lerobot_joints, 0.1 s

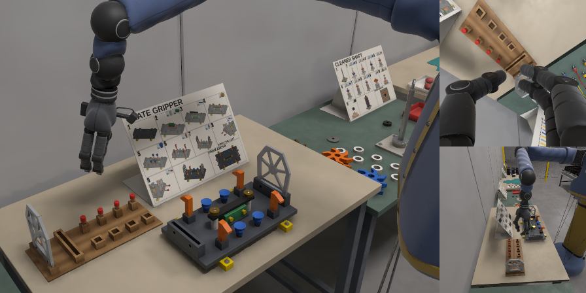R joints 99 23 -108 89 -67 0 53, 883 -34 285, 19 8 -98, -25 97 4, 22, tips 0 -23 176, 15 21 178, -15 21 178. Torso joints 910. Base. Camera 273 826 919, 27 -82 -50, -95 -32 1
{"j1.pos": 98.9, "j2.pos": 22.6, "j3.pos": -107.6, "j4.pos": 89.4, "j5.pos": -67.3, "j6.pos": 0.1, "j7.pos": 52.8, "grip.pos": 14, "thumb_x.pos": 0.0, "thumb_y.pos": -22.7, "thumb_z.pos": 176.4, "index_x.pos": 15.2, "index_y.pos": 21.4, "index_z.pos": 177.7, "middle_x.pos": -15.2, "middle_y.pos": 21.4, "middle_z.pos": 178.3, "t1.pos": 910.4, "forward.pos": 0.0, "left.pos": 0.0, "turn_left.pos": 0.0}

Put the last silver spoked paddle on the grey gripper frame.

{"j1.pos": 97.6, "j2.pos": 15.0, "j3.pos": -107.1, "j4.pos": 79.3, "j5.pos": -70.1, "j6.pos": -1.2, "j7.pos": 66.9, "grip.pos": 14, "thumb_x.pos": 0.0, "thumb_y.pos": -22.7, "thumb_z.pos": 176.4, "index_x.pos": 15.2, "index_y.pos": 20.7, "index_z.pos": 177.6, "middle_x.pos": -15.2, "middle_y.pos": 20.6, "middle_z.pos": 178.2, "t1.pos": 910.5, "forward.pos": 0.0, "left.pos": 0.0, "turn_left.pos": 0.0}
